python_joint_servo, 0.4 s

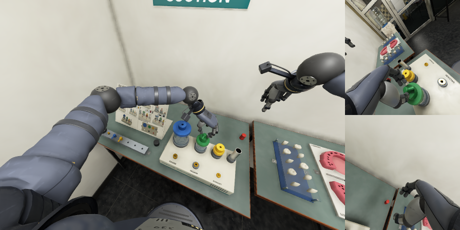R joints 112 60 -102 110 68 -80 72, 561 -299 1151, 0 0 -100, 94 -34 0, 52, tips 15 13 124, 24 80 126, 7 80 125, -10 40 66, -21 39 60. L joints 83 16 -94 84 109 -53 -44, 481 -85 989, -1 -3 -100, 21 98 -3, 24, tips 15 -27 124, 24 -66 125, 6 -67 126, -10 -40 66, -21 -39 60. Torso joints 760. Base. Camera 129 15 1472, 67 13 -73, 19 -98 0
right.servo_j([1.962, 1.044, -1.789, 1.923, 1.185, -1.395, 1.254])
right.gripper.move(0.052)
right.move_thumb(0.015, 0.013, 0.124)
right.move_index(0.024, 0.080, 0.126)
right.move_middle(0.007, 0.080, 0.125)
right.move_ring(-0.010, 0.040, 0.066)
right.move_little(-0.021, 0.039, 0.060)
left.servo_j([1.443, 0.284, -1.634, 1.473, 1.907, -0.927, -0.760])
left.gripper.move(0.024)
left.move_thumb(0.015, -0.027, 0.124)
left.move_index(0.024, -0.066, 0.125)
left.move_middle(0.006, -0.067, 0.126)
left.move_ring(-0.010, -0.040, 0.066)
left.move_little(-0.021, -0.039, 0.060)
torso.move(0.760)
base.move(0.000, 0.000, 0.000)

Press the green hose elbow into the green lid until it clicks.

right.servo_j([1.964, 1.043, -1.788, 1.921, 1.187, -1.397, 1.252])
right.move_thumb(0.014, 0.014, 0.125)
right.move_ring(-0.010, 0.041, 0.066)
right.move_little(-0.021, 0.039, 0.059)
left.servo_j([1.486, 0.237, -1.657, 1.462, 1.912, -0.918, -0.713])
left.gripper.move(0.025)
left.move_index(0.024, -0.067, 0.125)
left.move_middle(0.006, -0.067, 0.125)
left.move_little(-0.021, -0.039, 0.059)
torso.move(0.759)
